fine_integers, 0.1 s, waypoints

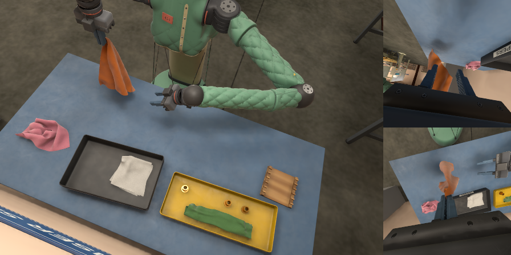R 624 -100 437, -1 0 -100, -2 100 0, 2. L 614 92 169, 1 -82 -58, 100 1 0, 45. Base. Camera 1150 373 1089, -45 -8 -89, -35 93 9
62433,-9959,43690,262,-31357,65,221,61411,9210,16942,16330,16522,-8457,4539,0,0,0

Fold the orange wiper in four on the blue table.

62266,-9642,43766,2584,-31245,86,0,61349,9171,16975,16343,16535,-8441,4539,13,-57,0
